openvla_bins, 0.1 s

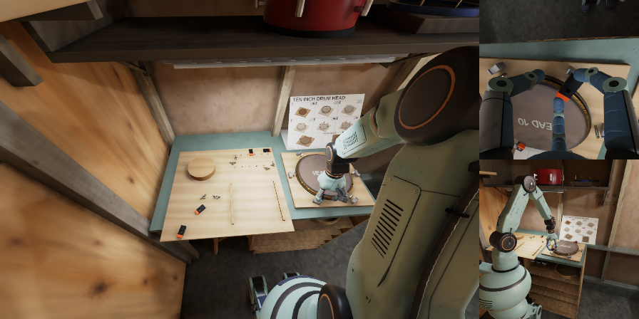R 370 156 683, 18 71 68, -86 -23 46, 49, tips 0 -32 147, 29 16 147, -29 16 147. Base. Head -5 50. Camera 707, 0 -64 -77

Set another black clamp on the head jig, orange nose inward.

128 128 128 128 128 128 63 128 128 128 127 128 128 128 128 128 128 128 128 128 128
